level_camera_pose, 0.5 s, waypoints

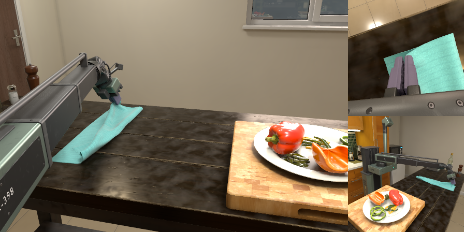R -241 407 1179, 31 85 42, 91 -12 -41, 2. Base. Camera 453, 0 38 93, 100 1 0
R440602545531585542591488459002 B500500500

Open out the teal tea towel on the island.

R439603547503587549593515466004
